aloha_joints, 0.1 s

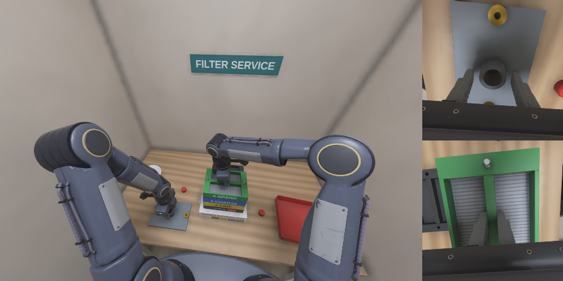R joints -17 43 28 92 -43 78 -28, 425 -14 986, 0 -21 -98, -100 -1 0, 13. L joints 3 30 -9 130 -45 22 -58, 333 251 825, 0 0 -100, 100 1 0, 56. Torso joints 516. Base. Camera 59 12 1539, 75 10 -65, 13 -99 0
[0.052, 0.527, -0.159, 2.273, -0.786, 0.382, -1.011, 0.51, -0.304, 0.753, 0.487, 1.609, -0.748, 1.367, -0.483, 0.12, 0.516, 0.000, 0.000, 0.000]

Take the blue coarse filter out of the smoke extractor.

[0.084, 0.381, -0.059, 2.269, -0.674, 0.541, -1.111, 0.51, -0.317, 0.705, 0.518, 1.546, -0.712, 1.470, -0.520, 0.07, 0.517, 0.000, 0.000, 0.000]
